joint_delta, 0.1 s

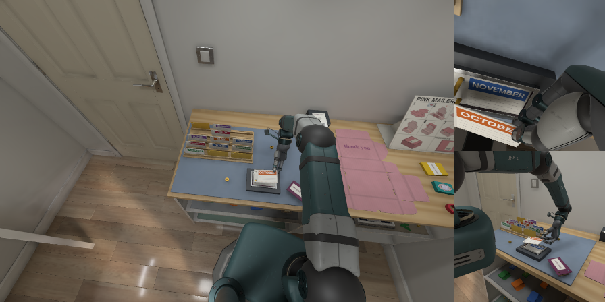R joints -19 77 59 92 27, 456 165 90, -99 -5 -15, 16 -33 -93, 0, tips 15 38 125, 23 47 125, 5 52 124. Torso joints 756. Base. Head 26 57. Camera 3 204 875, 48 24 -84, 44 -90 0

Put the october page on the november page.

R501503495504505500t506523491i497489495m500493496 B500500500 E499500
